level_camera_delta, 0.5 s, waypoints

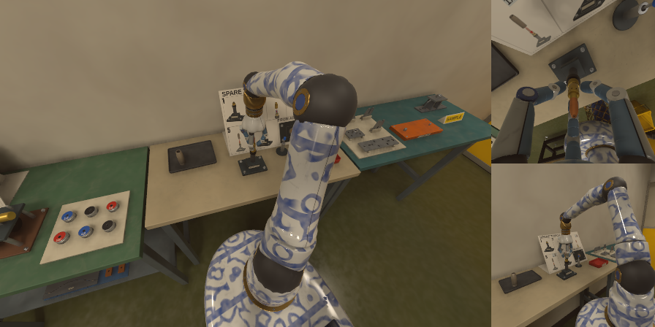R 31 533 560, 1 100 0, 73 0 -68, 27, tips 0 -21 146, 18 11 147, -18 11 146. Base. Camera 678, 0 76 65, 100 0 0

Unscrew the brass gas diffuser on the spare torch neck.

R501501500500500500501t500500500i500500500m500500500 B500500500
